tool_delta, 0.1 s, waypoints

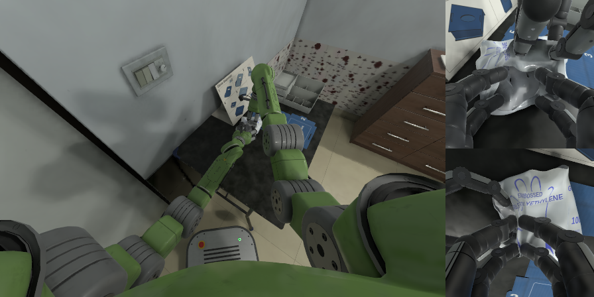R 161 590 577, 0 100 0, 36 0 93, 0, tips 18 -8 149, 18 6 147, -18 7 148, -18 -8 149. L 140 640 554, 40 39 83, 92 -17 -36, 28, tips 18 23 147, 18 -21 146, -18 -26 148, -18 26 147. Base. Head -7 56. Camera 1425, 0 83 56, 100 0 0

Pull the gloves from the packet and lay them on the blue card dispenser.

R500500497500500502500t500531482i500464475m500462474r500540472 L497497504513501489503t500500500i500497501m500498500r500497500 B500500500 E501500
